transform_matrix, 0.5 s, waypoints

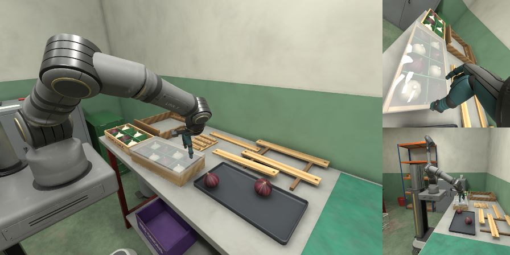R 435 -137 859, 0 0 -100, 45 89 0, 43, tips 13 1 105, 13 78 105, 5 36 62. Base. Camera 43 -596 1204, 62 69 -38, 73 -68 -4
matrix: -0.895 0.446 0.004 0.435 0.446 0.895 0.000 -0.137 -0.004 0.002 -1.000 0.859; gripper: 0.043; thumb: 0.013 0.001 0.105; index: 0.013 0.078 0.105; middle: 0.005 0.036 0.062
base: 0.000 0.000 0.000

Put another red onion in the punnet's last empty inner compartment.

matrix: -0.672 0.740 -0.002 0.429 0.740 0.672 -0.004 -0.256 -0.002 -0.004 -1.000 0.842; thumb: 0.013 0.002 0.105
